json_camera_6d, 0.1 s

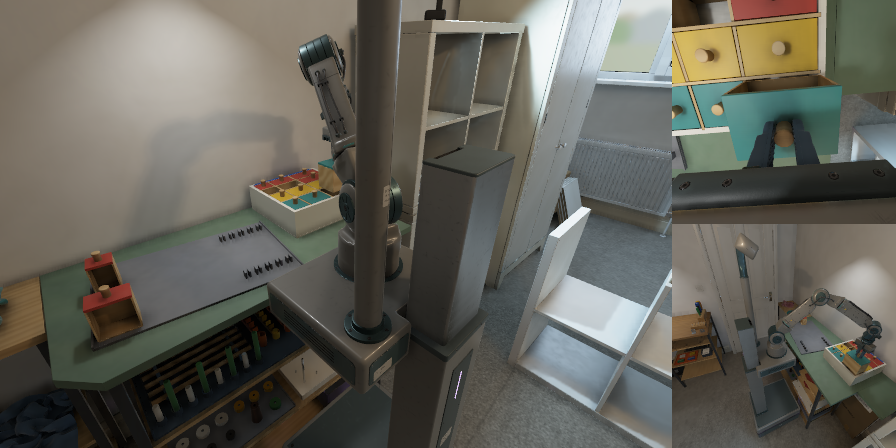R 8 -253 1278, 1 88 48, 76 -32 56, 20. Base. Camera 617, -2 -88 -48
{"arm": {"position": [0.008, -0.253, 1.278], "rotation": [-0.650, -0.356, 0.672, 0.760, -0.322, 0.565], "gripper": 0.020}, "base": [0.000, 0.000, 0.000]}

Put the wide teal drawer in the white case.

{"arm": {"position": [0.008, -0.251, 1.278], "rotation": [-0.649, -0.356, 0.672, 0.760, -0.322, 0.564], "gripper": 0.000}, "base": [0.000, 0.000, 0.000]}
